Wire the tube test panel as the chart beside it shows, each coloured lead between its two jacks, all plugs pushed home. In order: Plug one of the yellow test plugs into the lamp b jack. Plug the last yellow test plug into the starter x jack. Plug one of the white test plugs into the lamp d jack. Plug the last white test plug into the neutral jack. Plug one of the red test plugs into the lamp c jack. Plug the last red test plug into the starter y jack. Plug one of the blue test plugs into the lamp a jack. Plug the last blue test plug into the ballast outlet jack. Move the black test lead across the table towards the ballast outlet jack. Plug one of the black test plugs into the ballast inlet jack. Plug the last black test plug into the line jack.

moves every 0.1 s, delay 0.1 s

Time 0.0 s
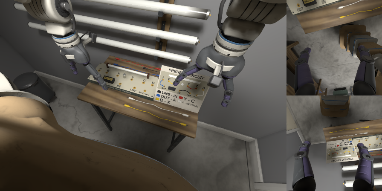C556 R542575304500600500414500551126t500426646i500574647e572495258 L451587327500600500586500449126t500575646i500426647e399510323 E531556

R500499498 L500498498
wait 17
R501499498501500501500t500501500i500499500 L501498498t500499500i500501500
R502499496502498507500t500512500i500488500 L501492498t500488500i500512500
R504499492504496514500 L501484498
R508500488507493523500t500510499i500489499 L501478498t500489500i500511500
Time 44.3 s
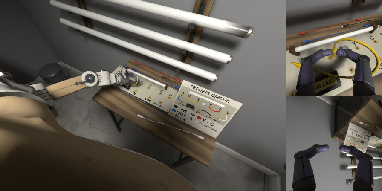C556 R617608259506577564400500510025t500479630i500520630e625538163 L489647382564555553565497424006t500512630i500489631e407590307 E531556

L494503505
L495505504502501500500
L497507502
L499508500
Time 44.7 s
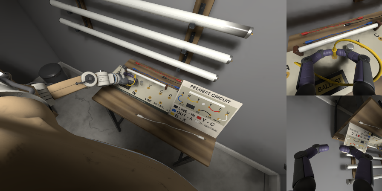C556 R617608259506577564400500510025t500479630i500520630e625538163 L487649384565554553563500423006t500512630i500489631e408590307 E531556

L499505499t500491495i500515491
Lt500490494i500517489
Lt500488493i500519487
Lt500487491i500522485
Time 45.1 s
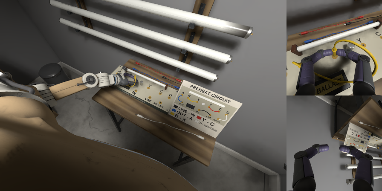C556 R617609260506576564400500510025t500479630i500520630e625538163 L487651385565554554563501423006t500512630i500489631e409591307 E531556

Lt500485490i500525482
L498502499t500484489i500526481
L498503499
hold
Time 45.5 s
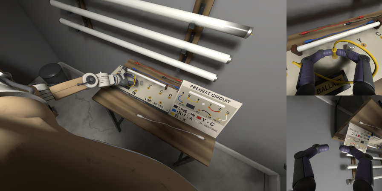C556 R617609260506576564400500510025t500479630i500520630e625538163 L487651385565554554563501423006t500512630i500489631e409591307 E531556

L499501500
hold
hold
L498504499501500499500
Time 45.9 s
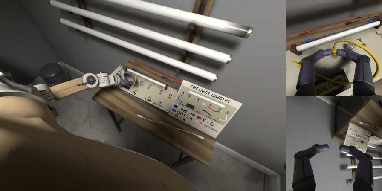C556 R617608260506576564400500510025t500479630i500520630e625538163 L487651385565554554563501423006t500512630i500489631e409591307 E531556

L497506499501500498500
L497508498
L497510499500500500500
L497510499
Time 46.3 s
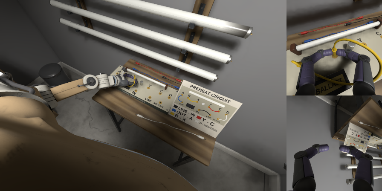C556 R617609260506576564400500510025t500479630i500520630e625538163 L487652385566551554563500423006t500512630i500489631e409592307 E531556

L497510499
hold
hold
L498504498500500500500i500525482
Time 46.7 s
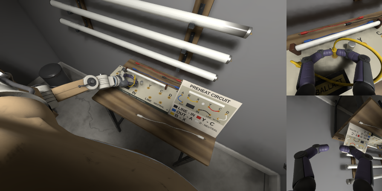C556 R617609260506576564400500510025t500479630i500520630e625538164 L487652385566551555563501423006t500512630i500489631e410592307 E531556

L499499498t500489493i500518487
L500498499t500499498i500504495
Lt500507500i500493499
Lt500508501i500491500
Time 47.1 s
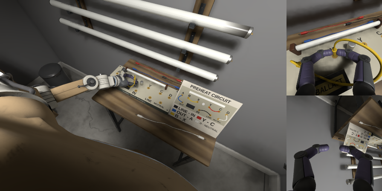C556 R617608260506577564400500510025t500479630i500520630e625538163 L487652384566551555563501423007t500513629i500489630e410592306 E531556

Lt500508502i500490501
Lt500503501i500492501
hold
Lt500499499
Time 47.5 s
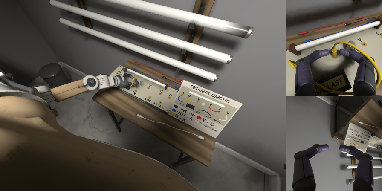C556 R617608259506576564400500510025t500479630i500520630e625538163 L487652384566551555563501423025t500521631i500479631e409592306 E531556

hold
Li500500501
Li500501500
L500498500500500499500i500502500
Lt500496500i500505499
Li500505500
Li500505500
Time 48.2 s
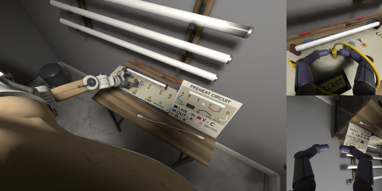C556 R617608259506577564400500510025t500479630i500520630e625538163 L488652384567550555563500423023t500519630i500479631e410592306 E531556

Lt500498500i500505500
Lt500498501i500505500
Lt500497500i500505500
Lt500497500i500505500
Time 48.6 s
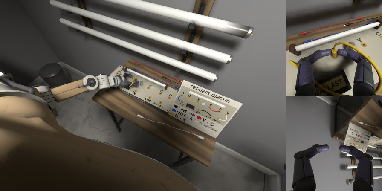C556 R617608259506577564400500510025t500479630i500520630e625538163 L488652385567550555563500423013t500515630i500486631e410592306 E531556

Lt500499500i500501500
Lt500495497i500509495
Lt500489493i500518488
Lt500484489i500525482
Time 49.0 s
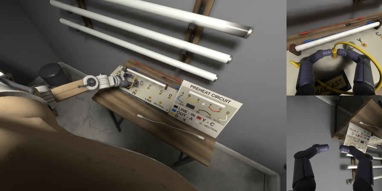C556 R617608259506577564400500510025t500479630i500520630e625538163 L488652385567550555563500423009t500513630i500488631e410592306 E531556

hold
hold
L499499499
hold
hold
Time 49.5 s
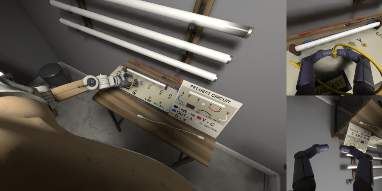C556 R617608259506577564400500510025t500479630i500520630e625538162 L488652385567550555563500423005t500512629i500490630e410592306 E531556

hold
L499499499497500501500
L499500499496500502500
L499503499497500502500
L499505499
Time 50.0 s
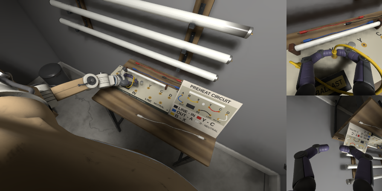C556 R617608259506576564400500510025t500479630i500520630e625538163 L488652385566553553563499423005t500512629i500490630e410591307 E531556

L499506498
L499507498
hold
L498506498
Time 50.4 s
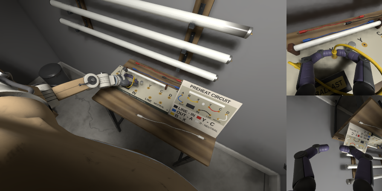C556 R617609260506576564400500510025t500479630i500520630e625538163 L488653385566553553563499423005t500511628i500490629e411592308 E531556

hold
hold
L499502498t500488493i500521487
L500499498500500500500t500495497i500510494
L500498499t500505501i500497500
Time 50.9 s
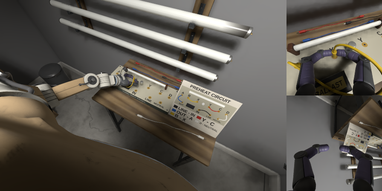C556 R617609260506576564400500510025t500479630i500520630e625538163 L488653385566554553563499423005t500511628i500490629e411592308 E531556

Lt500508502i500492501
L499499499t500508502i500491501
Li500491501
Lt500501500i500496501
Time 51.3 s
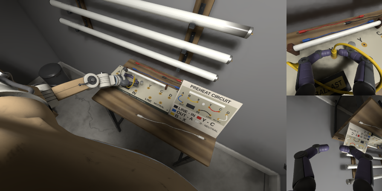C556 R617608259506577564400500510025t500479630i500520630e625538163 L488653385566554553563499423018t500519630i500484630e410592307 E531556

Li500500501
Li500501500
L499498500499500501500
L499498500498500504500
L499497500496500506500
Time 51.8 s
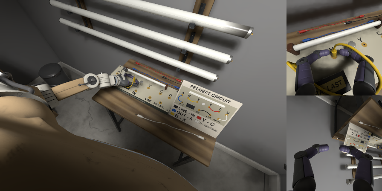C556 R617608259506577564400500510025t500479630i500520630e625538163 L488653385565554553563499423023t500520630i500481631e410592307 E531556

L499498499495500507500e500492511
L498497500495500507500
L498497499495500507500
L498497499496500506500
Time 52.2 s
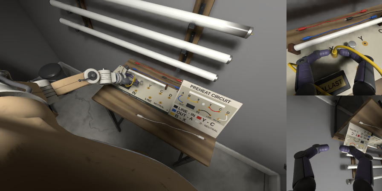C556 R617608259506577564400500510025t500479630i500520630e625538163 L488652385560563549564500423022t500520630i500481631e410589311 E531556

hold
hold
hold
Lt500496500i500505500
hold
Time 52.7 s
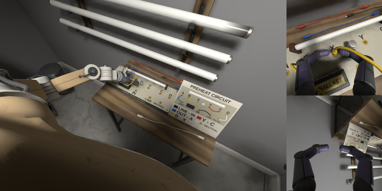C556 R617608259506577564400500510025t500479630i500520630e625538162 L487652384556568547564501423022t500520630i500481631e410588312 E531556

Lt500496500i500505500
Lt500497500i500505500
Lt500497500i500505500
Lt500497500i500505500
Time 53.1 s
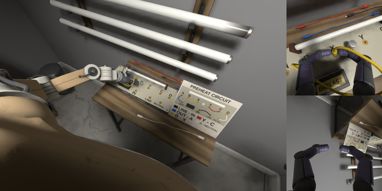C556 R617608259506577564400500510025t500479630i500520630e625538162 L487652384556568547564501423012t500515630i500486631e410588312 E531556

Lt500501500i500501500
Lt500495497i500510495
Lt500488493i500519488
Lt500483489i500524482
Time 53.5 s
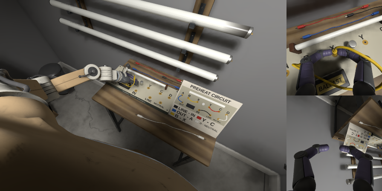C556 R617608259506577564400500510025t500479630i500520630e625538163 L487652384556568547564501423009t500514630i500489631e410588313 E531556

hold
Li500524483
hold
Lt500484490
hold
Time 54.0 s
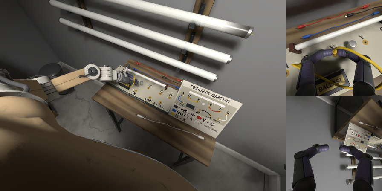C556 R617608259506577564400500510025t500479630i500520630e625538162 L487652384556568547564501423006t500513629i500490630e411588312 E531556

L499500499
L499502499
L498504499
L498505499499500500500
L498506499
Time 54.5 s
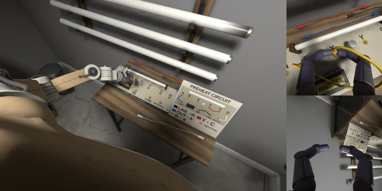C556 R617608259506576564400500510025t500479630i500520630e625538163 L487652385557567547564501423006t500512630i500490631e411588313 E531556

hold
L498506498
L498506497
L499506497
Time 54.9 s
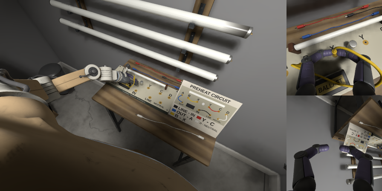C556 R617609260506576564400500510025t500479630i500520630e625538163 L487653385557567547564500423006t500512629i500490630e411588313 E531556

L499506498
L498506499
hold
hold
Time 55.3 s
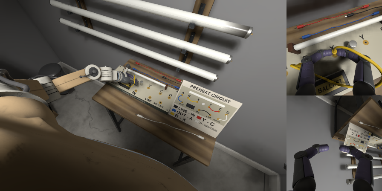C556 R617609260506576564400500510025t500479630i500520630e625538163 L487653385557567547564500423006t500512629i500490630e411588313 E531556

L497506498
hold
hold
hold
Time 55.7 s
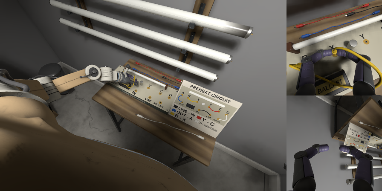C556 R617609260506577564400500510025t500479630i500520630e625538163 L487654385557568547563500423006t500512629i500490630e411588313 E531556

L499500498500500500500t500486491i500523484
L500499499t500493495i500512491
L500498499t500503500i500498498
Lt500507501i500491500
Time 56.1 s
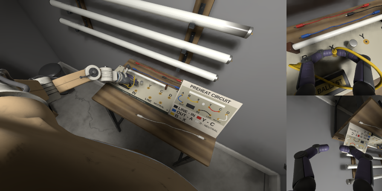C556 R617608259506577564400500510025t500479630i500520630e625538163 L487654385557568547563500423006t500512629i500490630e411588312 E531556

Lt500508502i500490501
Lt500506501
Lt500502500i500497501
hold
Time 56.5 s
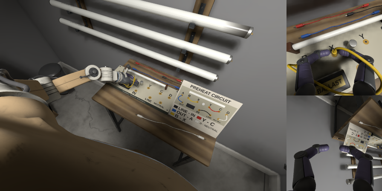C556 R617608259506577564400500510025t500479630i500520630e625538163 L487654384557568547563500423023t500520631i500481630e411588312 E531556

Lt500498500i500502500
L499498499
L498496497
L495493495
L493491493
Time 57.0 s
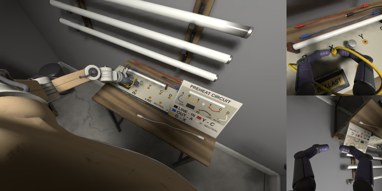C556 R617608259506577564400500510025t500479630i500520630e625538162 L487653384557568547564500423020t500519630i500482631e411588312 E531556

L493489489
L495488485
L500488481
L504490479
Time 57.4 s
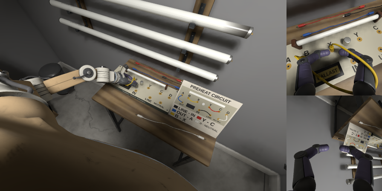C556 R617608259506577564400500510025t500479630i500520630e625538162 L485649379557568547564500423020t500519630i500482631e406586310 E531556

L507492477
L508491476
L506487476
L502483476
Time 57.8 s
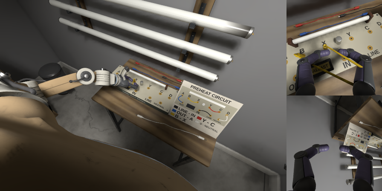C556 R617608259506577564400500510025t500479630i500520630e625538161 L487646372556568547564500423018t500516630i500482631e403586306 E531556

L498475478t500504500e485487499
L495467479
L491467490t500501500
L492474496
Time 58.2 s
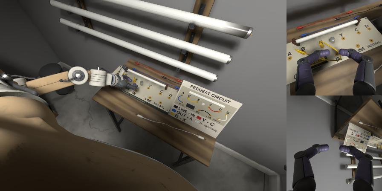C556 R617608259506576564400500510025t500479630i500520630e625538163 L486636366557568547563500423021t500520630i500482631e397582307 E531556

L495484499t500499500
hold
hold
L499498499
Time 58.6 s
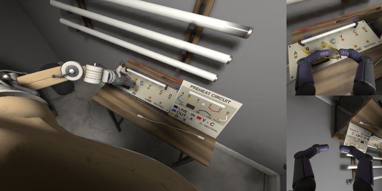C556 R617609259506577564400500510025t500479630i500520630e625538163 L484631364557568547563500423020t500519630i500482631e393577307 E531556

R499499500500499500500t500502500 L499498499501501501500t500502500i500497500
R498502503499494500500t500504499i500496499 L498496499504505503500
R495507506498487499500t500501500i500500501 L496492498508510506500i500498500
R492513511497478499500t500503499i500496498 L494488496514517511500
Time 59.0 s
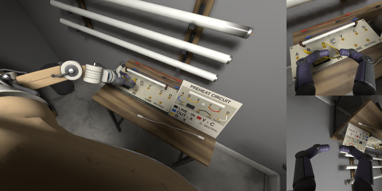C556 R617610260503577564400500505021t500482629i500519630e626538164 L484630364557568547560504420024t500520630i500480631e393577308 E531556

R489520516496470499500t500499501i500500501 L492484494519524516500
R487526520496465498500 L491483493522528518500
R484531522497462498500i500501501 L490482493523530519500
R482535523498461499500 L490483492523530519500
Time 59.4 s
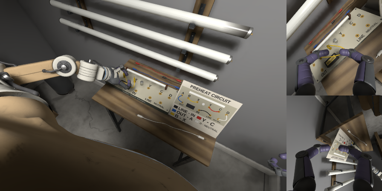C556 R611619267479580555407502462021t500481630i500518631e630540175 L481624362558568546526538411024t500521630i500480631e389569310 E531556

R481538522499462500500 L490484492523530519500
R481538521501464501500 L490486492523530519500
R481538520502466502500e495517567 L490486492523531519500
R485530515501474502500 L490487492523531519500
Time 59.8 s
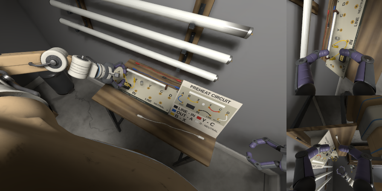C556 R603635276453580536439500420021t500481630i500519631e634547199 L477619359558569544476565428024t500521630i500480631e384558311 E531556

R490520510501483501500 L491488491523531519500
R495510504501492500500 L491489490523531519500
R498503500 L491490490523532518500
R500499499500500500500 L491490490523532518500
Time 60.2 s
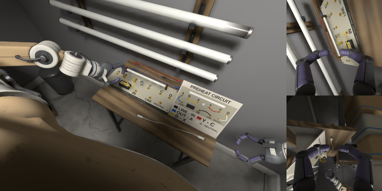C556 R599643279444579526458500409021t500481630i500519631e631551216 L474614355557571541435570471024t500521630i500480631e382547311 E531556

L491491491523531518500
L492492491522531518500
L493493491522531518500
R500498499 L493493491522531518500
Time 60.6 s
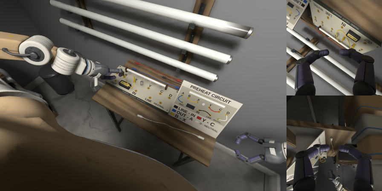C556 R599643279444579526458500409021t500481630i500519631e631552216 L470611352557573539418551524024t500521630i500480631e381536312 E531556

L492493491522531518500
L493494491521530518500
L494495491520529517500
L495495493515522512500
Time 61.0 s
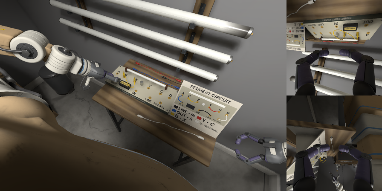C556 R599643279444579526458500409021t500481630i500519631e631551216 L468609349554575537430516569024t500521630i500480631e382528312 E531556

L496496495510515508500
L498497497505508505500
hold
L499499499
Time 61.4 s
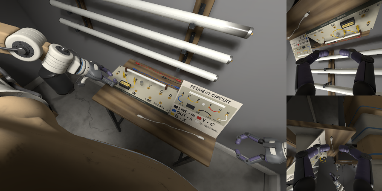C556 R599643279444579526458500409021t500481630i500519631e631551216 L467609348553577537444500583024t500521630i500480631e382524312 E531556

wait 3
R500499498
hold
hold
R500499499
hold
R500499499
B500502500
R500499499 B499508500
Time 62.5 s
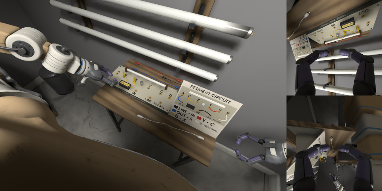C556 R599643279444579526458500409021t500481630i500519631e631551216 L467609348553577536443500582024t500521630i500480631e382525312 E531556

B498515500
B497524500
B496532500
B495540500
